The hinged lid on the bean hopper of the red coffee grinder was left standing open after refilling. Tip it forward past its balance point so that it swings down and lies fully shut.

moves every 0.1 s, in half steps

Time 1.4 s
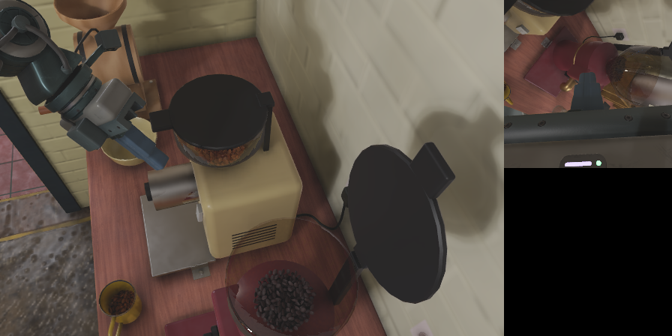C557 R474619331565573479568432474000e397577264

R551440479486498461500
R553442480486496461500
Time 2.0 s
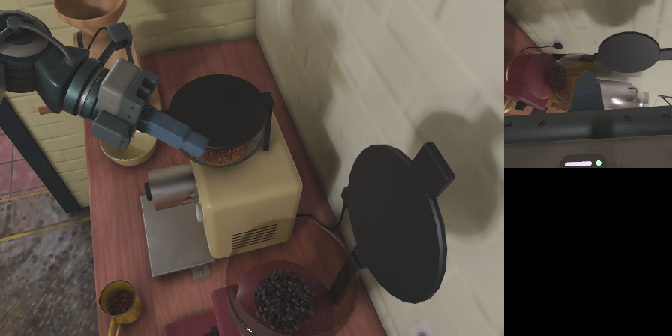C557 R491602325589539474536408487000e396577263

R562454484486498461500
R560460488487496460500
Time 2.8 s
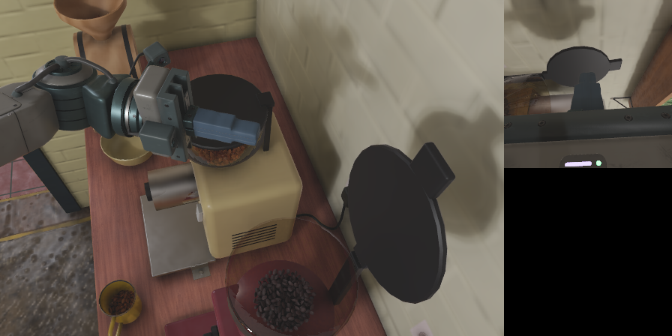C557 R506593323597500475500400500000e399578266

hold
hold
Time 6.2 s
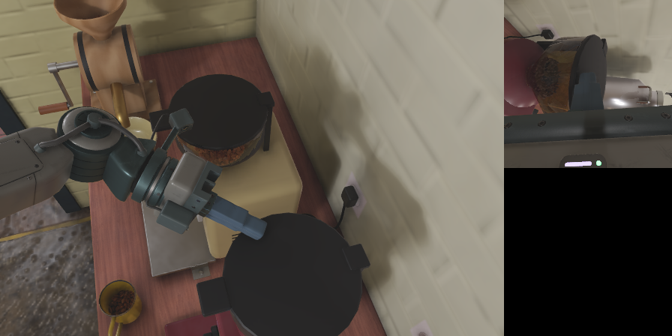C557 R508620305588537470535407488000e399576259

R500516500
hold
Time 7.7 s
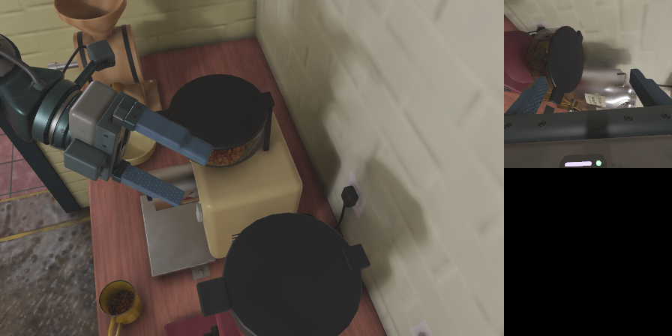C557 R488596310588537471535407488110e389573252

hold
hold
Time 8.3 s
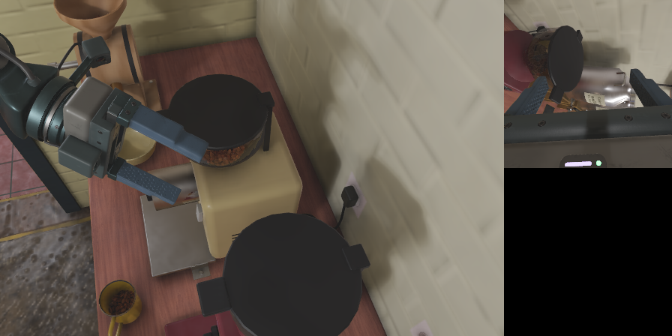C557 R487595310588537471535407488110e389573252

hold
hold
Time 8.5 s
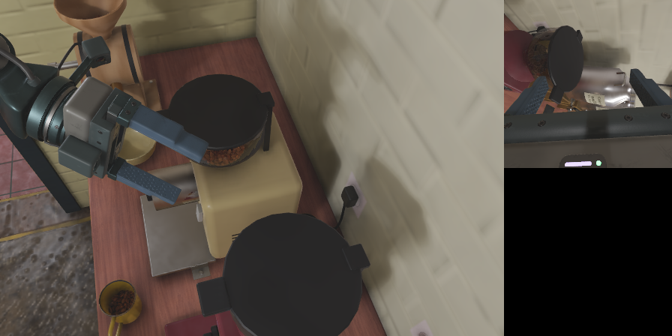C557 R487595310588537471535407488110e389573252

hold
hold
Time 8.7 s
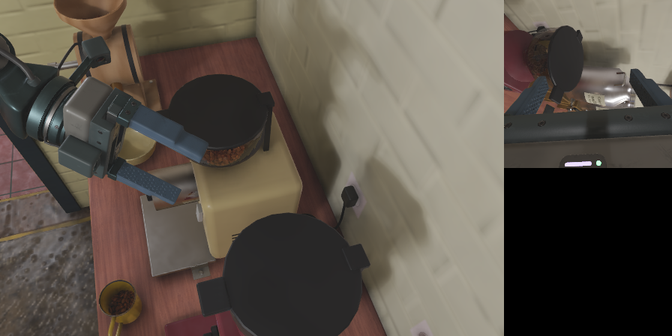C557 R487595310588537471535407488110e389573252

hold
hold
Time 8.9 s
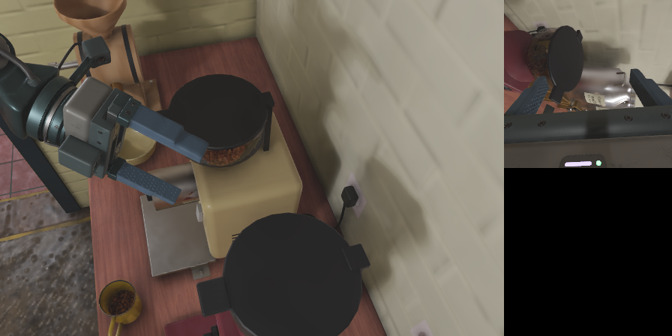C557 R487595310588537471535407488110e389573252

done
